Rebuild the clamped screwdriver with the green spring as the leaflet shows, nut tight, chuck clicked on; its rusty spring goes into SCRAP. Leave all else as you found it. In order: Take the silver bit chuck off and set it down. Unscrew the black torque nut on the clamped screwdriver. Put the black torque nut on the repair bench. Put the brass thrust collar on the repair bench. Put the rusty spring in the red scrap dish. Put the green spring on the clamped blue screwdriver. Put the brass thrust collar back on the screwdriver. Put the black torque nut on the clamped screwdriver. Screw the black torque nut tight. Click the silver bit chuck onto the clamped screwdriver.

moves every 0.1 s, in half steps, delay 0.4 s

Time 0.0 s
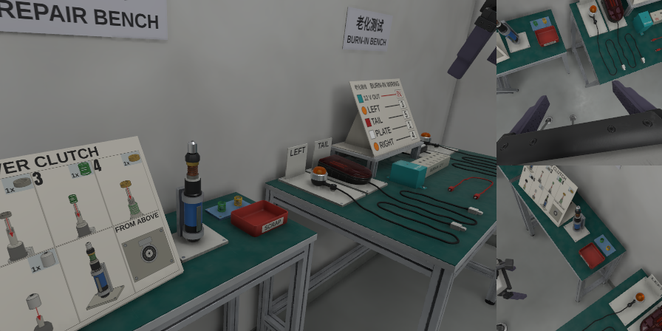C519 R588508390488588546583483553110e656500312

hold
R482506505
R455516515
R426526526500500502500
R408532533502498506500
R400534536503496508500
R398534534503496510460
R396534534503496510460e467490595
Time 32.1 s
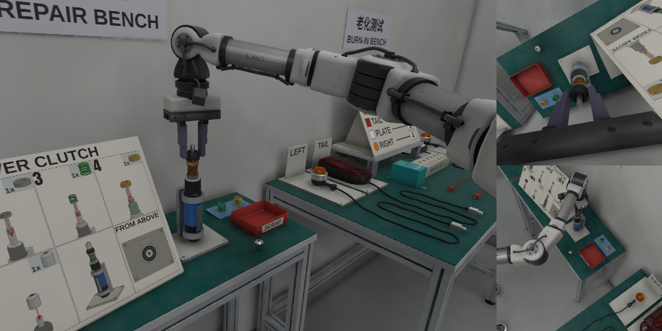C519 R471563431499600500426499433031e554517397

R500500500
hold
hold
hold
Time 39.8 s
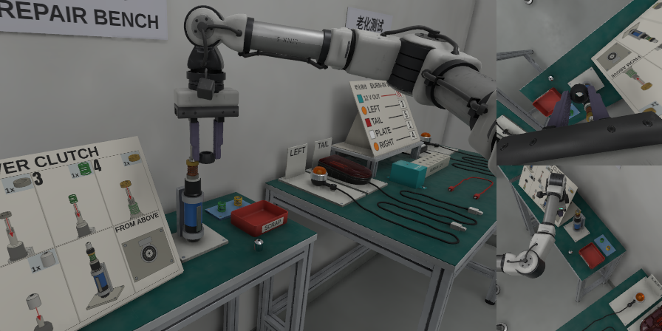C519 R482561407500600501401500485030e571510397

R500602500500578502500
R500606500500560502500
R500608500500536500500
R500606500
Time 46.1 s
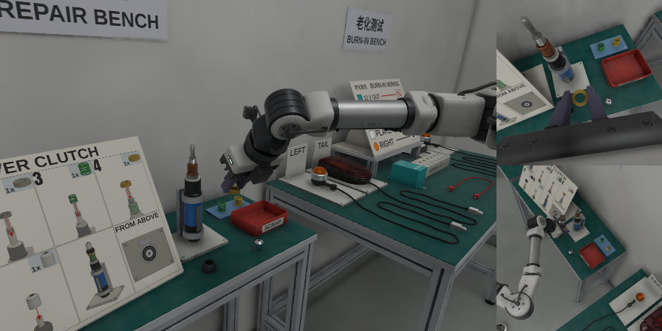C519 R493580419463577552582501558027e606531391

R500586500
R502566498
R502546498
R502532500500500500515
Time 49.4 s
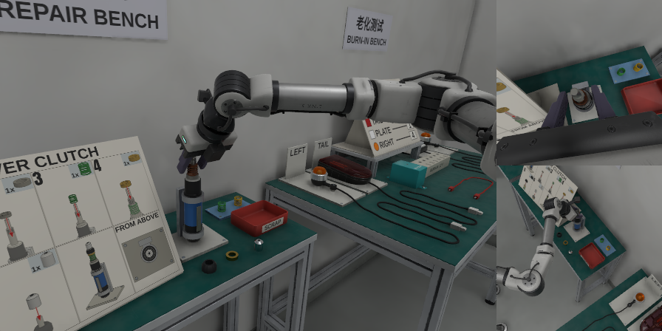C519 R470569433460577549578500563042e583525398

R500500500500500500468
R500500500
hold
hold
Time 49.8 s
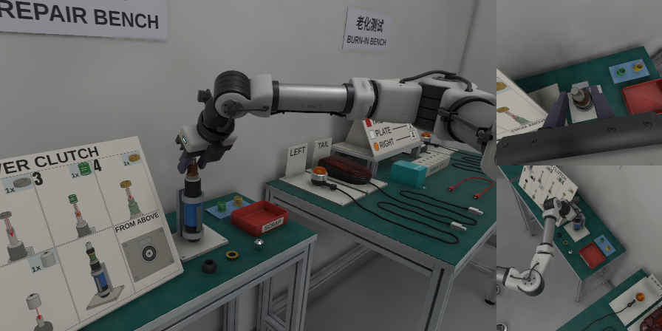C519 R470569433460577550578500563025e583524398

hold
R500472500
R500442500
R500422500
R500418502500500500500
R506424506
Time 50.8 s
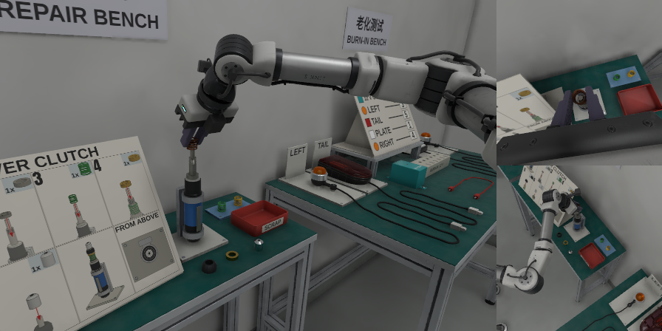C519 R470551433460577549578500563023e583515397

R585508560500506500500
R585522558500508500500
R580536556500508500500
R572556551500508500500
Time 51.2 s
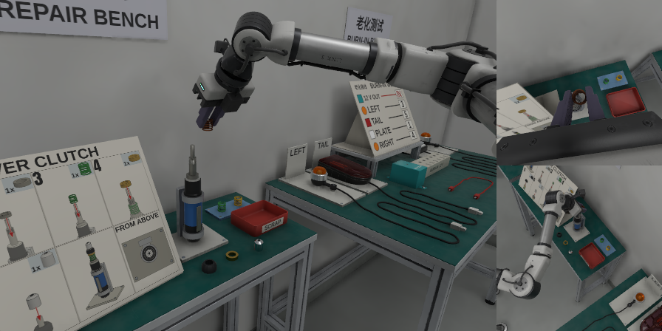C519 R482545441461577550579500562023e593514394

R561572544500508500500
R549588532500508500500
R536596523500508500500
R523602514502506500500
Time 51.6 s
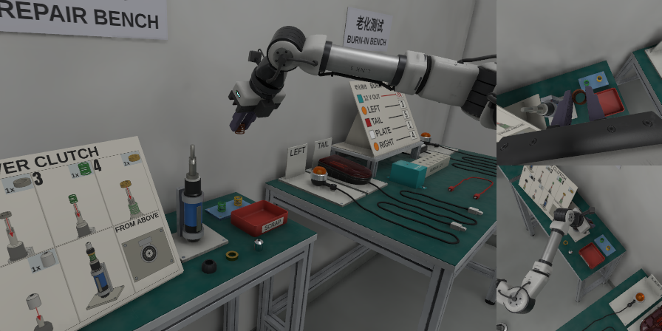C519 R499553453463577552582500557023e604520391

R517604511502504500500
R513604507500502500500
R511602507
R509586507
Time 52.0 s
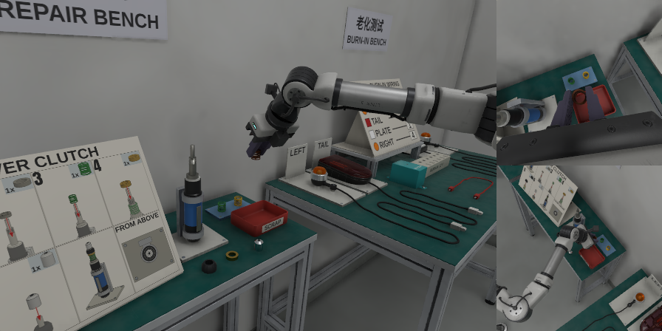C519 R507573459466577554585500553023e609531390

R508564505
R504534502
hold
hold
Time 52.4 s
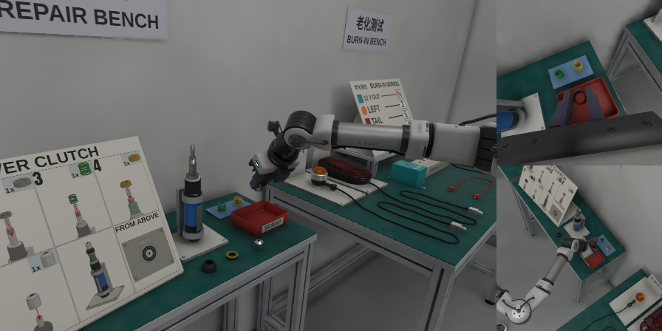C519 R510594461467577554585500552023e610543388

hold
R500524500
R500546500
R500556500
R500550498e496522496
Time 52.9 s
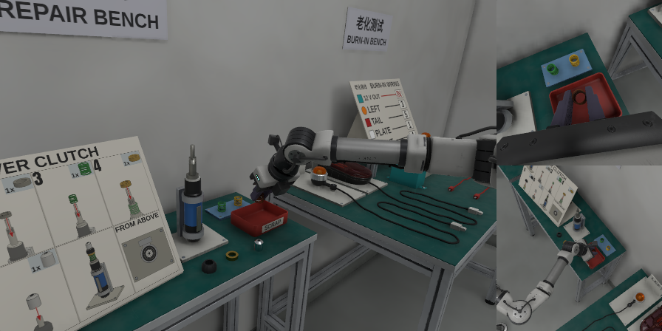C519 R510598461467577554585500552023e610545388

R502538500e496514498
R500526500500500500515
R500514500
R500504500
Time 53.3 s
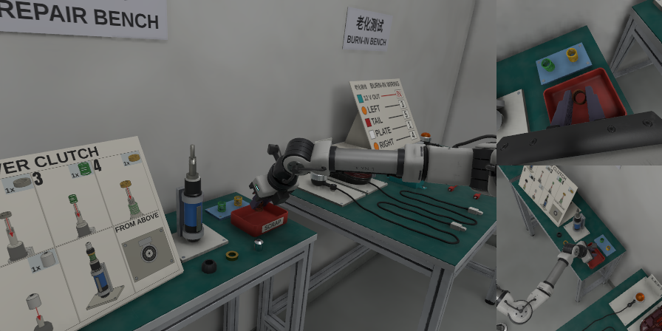C519 R510608461467577554585500552023e609551387

hold
hold
hold
hold
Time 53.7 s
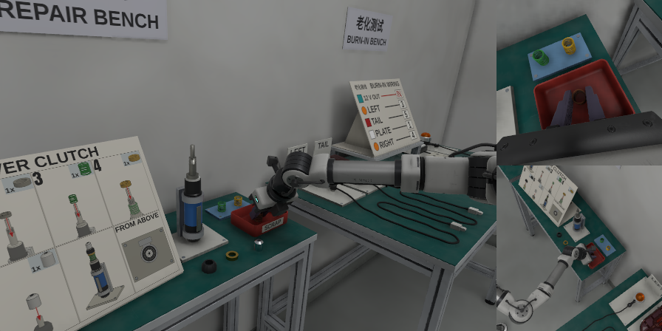C519 R510613461467577554585500552027e608552387

hold
R500474500
R498446500500502500497
R490428505
R475432512502502502500
R452452524504504502500
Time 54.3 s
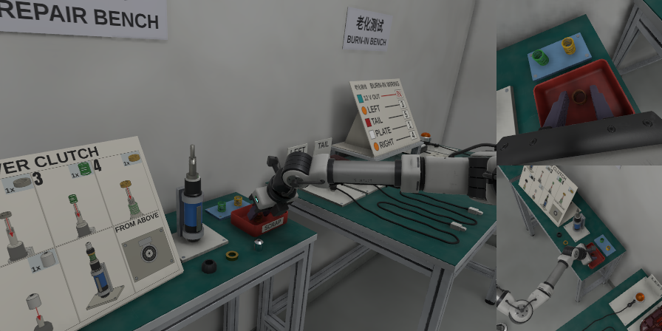C519 R510612461467577554586500552038e609551387

R432476533504508502500
R419496538506508504500
R417508538506506504500
R430520531504504502500
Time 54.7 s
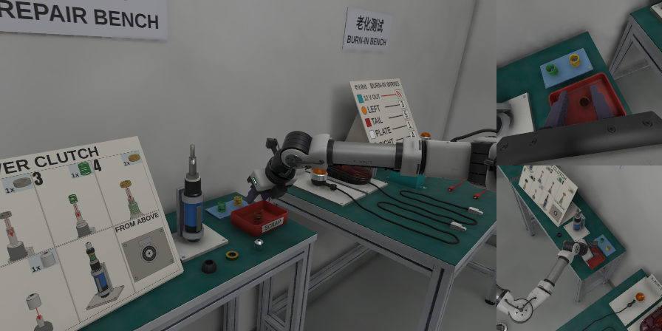C519 R507598463467576556586500551036e605545390

R449524522e445504510
R475516512e472502504
hold
hold
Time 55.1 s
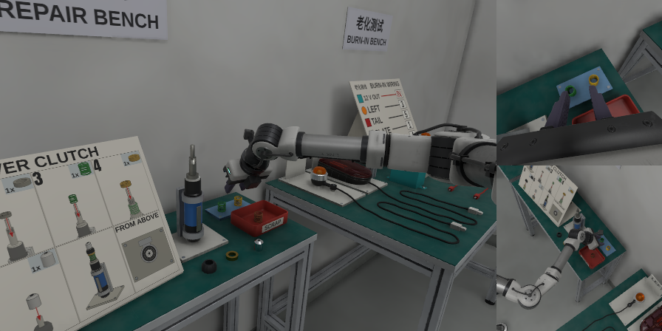C519 R490598471469574559589500546035e587547395

hold
R498520498
R496536498
R496540498
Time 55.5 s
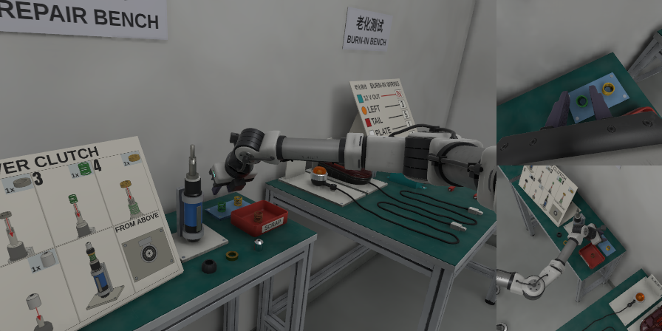C519 R485600473469574560589500546035e583547396

R498534500
R500532498
R500528498
R500516500
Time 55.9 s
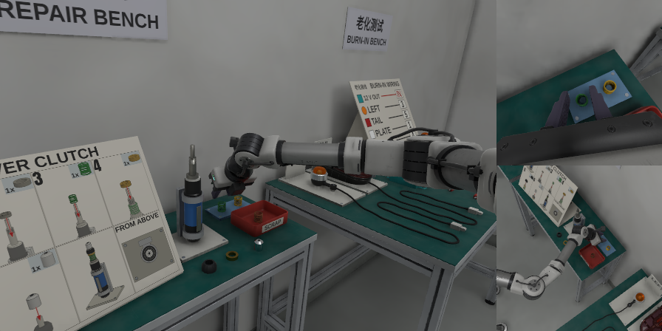C519 R485605473469574560589500546035e582550396

R500506500
hold
R502500500500500500465
hold
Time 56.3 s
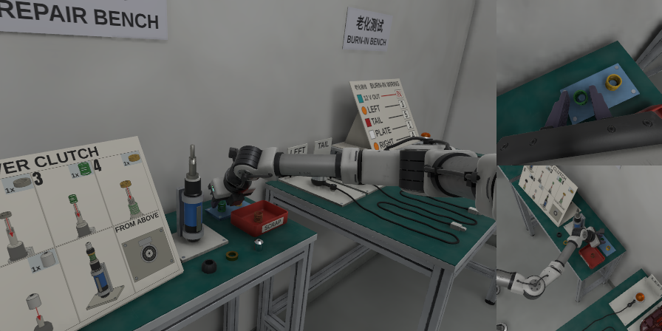C519 R484612472469574560589500546035e581553395

R500500500
hold
hold
hold
hold
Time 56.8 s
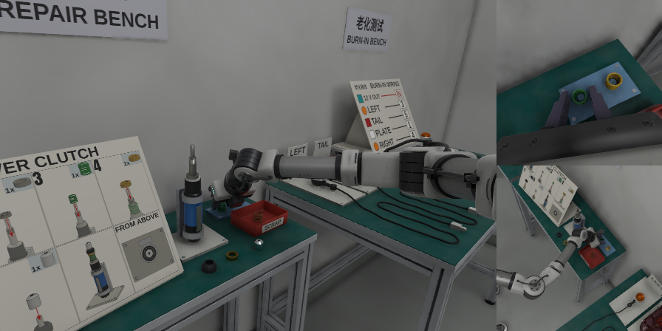C519 R485612472469574560589500546035e581553395

hold
R500468500
R500432500
R500404496
R497394492500498500500e513442509
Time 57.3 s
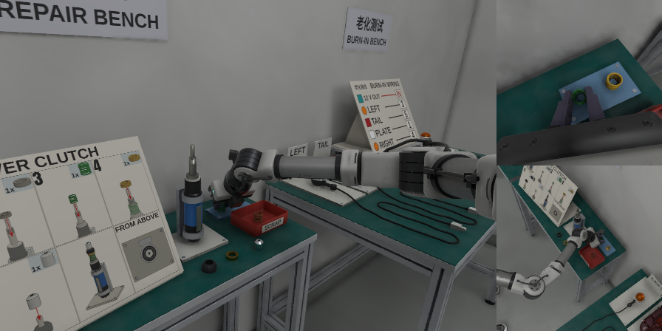C519 R485612472469574560589500546023e581553395

R495388488500494500500e511434509
R493386486500492500500
R493388484500490500500
R493390484500488500500
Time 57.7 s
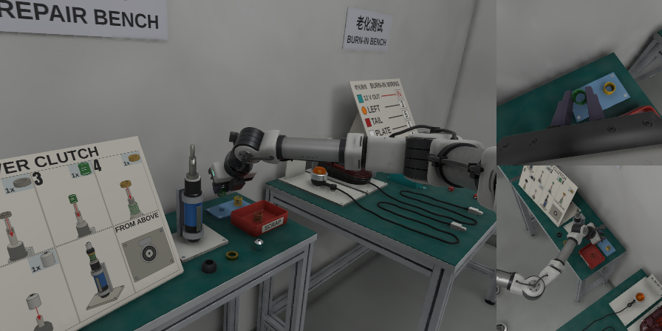C519 R484594471469574560589500546023e584544397

R491388485500488500500
R491388481500490500500
R488394467498490500500
R482406449500488500500
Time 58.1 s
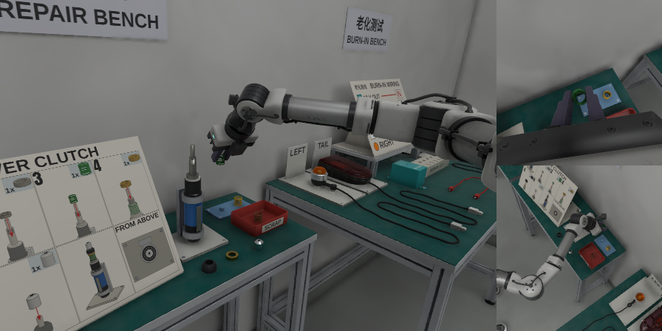C519 R483569468464573558585500553023e586531397

R473428428500490500500
R465454410500492500500
R462480399
R464500400
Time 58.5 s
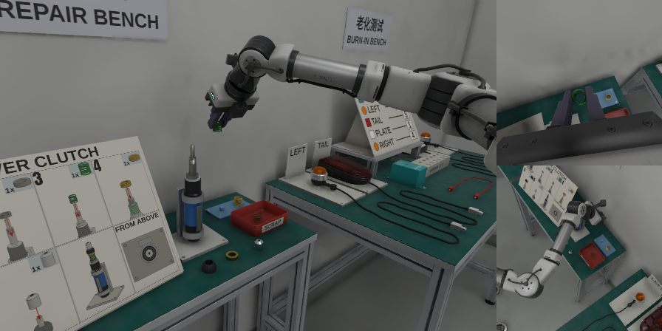C519 R480547461459574554580500560023e587520397

R472522418
R480538441
R488552469498498500500
R495558490
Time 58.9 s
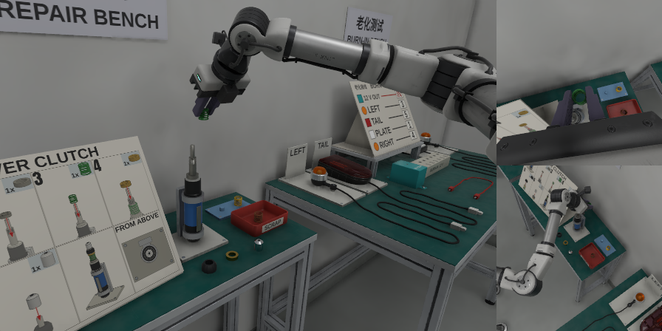C519 R473541440458573553578500562023e586515396

R500558498
R502550500
R500530500
hold
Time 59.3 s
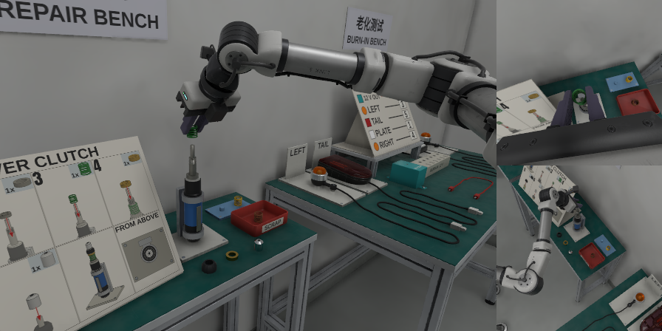C519 R470551432457574553578500563023e585519397

hold
R500500500
hold
R500502502
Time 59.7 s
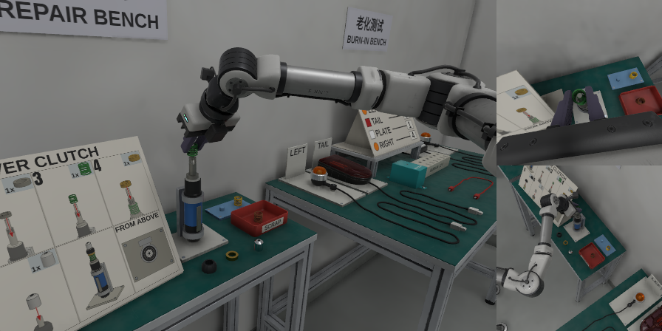C519 R470558432457574552578500563023e585523397

R502504504
R502510504
R500520502
R500532500
R500544500
R500540500
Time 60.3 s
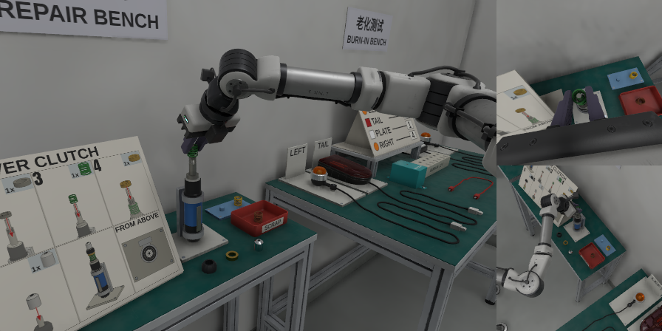C519 R470559433457574553578500563023e585523397

R500532500500500498517
R500518498
R500506500500500500500
hold
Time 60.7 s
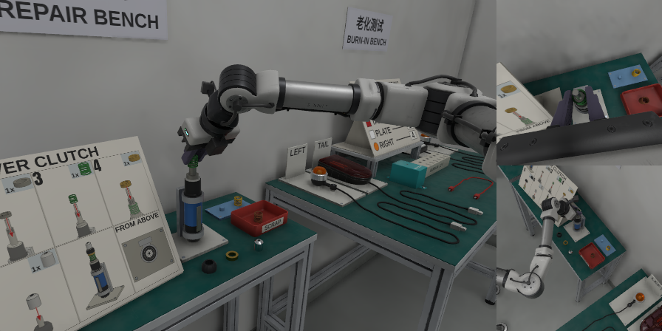C519 R470567433457574552578500563023e586528397

hold
hold
hold
hold
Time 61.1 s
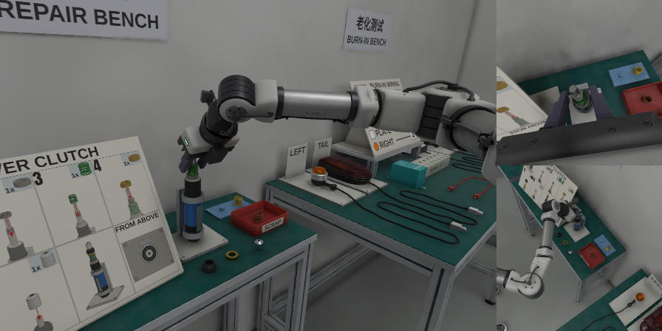C519 R470569433458574553578500563040e585529397

R520496474
R540492451
R556494438498502498500
R562508437496504498503e555496486
R561542457496504496500e549510486
R557572480494506494500
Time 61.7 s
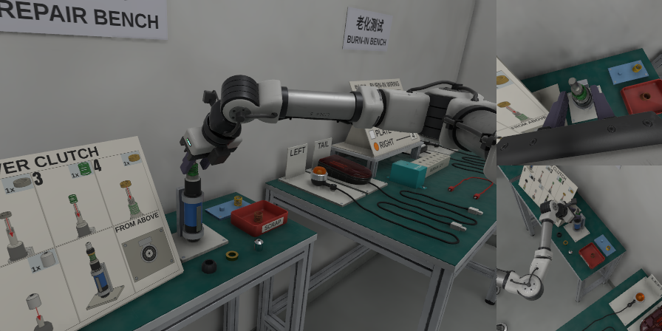C519 R474568428457574553578500563040e590528397

R548594494491508493500
R538602503491508493500
R528608504492506495500
R518606503
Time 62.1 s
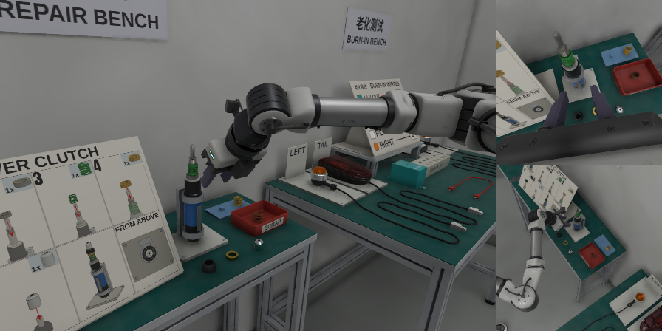C519 R487576419461576552580500560040e600531394

R510590501e502540494
R506568500e498528496
R502536500e498522496
R500512500e498508498
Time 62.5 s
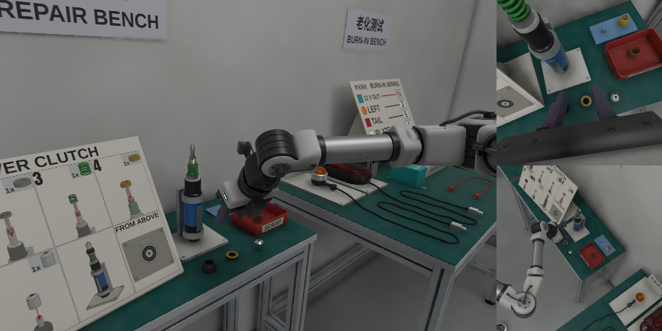C519 R493598419466580549582500557043e603542391

Re498500500
hold
R500502500
R500514500
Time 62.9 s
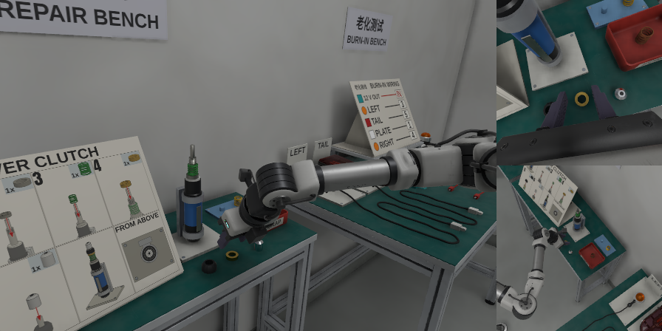C519 R493608419466580549582500557043e603547391

R500528500
R500532500
R500528500e496508496
R500518500
R500506500500500500500
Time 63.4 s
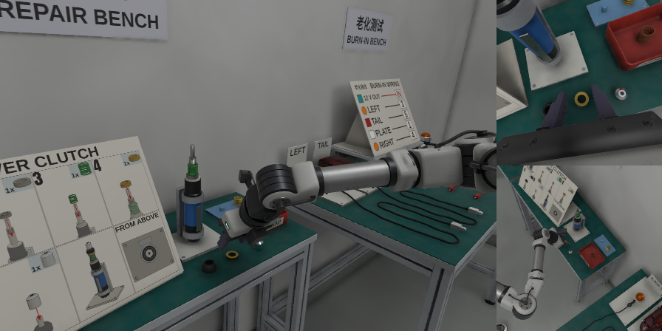C519 R494610419466580549582500557043e603549390

hold
R500498500498500500460
R500498500500500500460
R500500500500500500460
